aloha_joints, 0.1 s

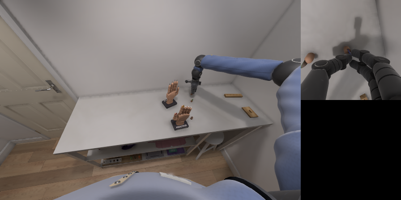R joints 88 42 -104 83 -74 -19 154, 901 -411 905, 20 -25 -95, 90 -34 28, 0, tips 0 -8 176, 15 9 178, -15 7 178. Torso joints 795. Base. Camera 137 -4 1609, 66 3 -75, 4 -100 0
[1.530, 0.732, -1.823, 1.450, -1.300, -0.329, 2.683, 0.00, 0.000, -0.008, 0.176, 0.015, 0.009, 0.178, -0.015, 0.007, 0.178, 0.795, 0.000, 0.000, 0.000]

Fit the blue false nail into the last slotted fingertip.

[1.530, 0.732, -1.823, 1.450, -1.300, -0.330, 2.683, 0.00, 0.000, -0.010, 0.176, 0.015, 0.011, 0.178, -0.015, 0.010, 0.178, 0.795, 0.000, 0.000, 0.000]
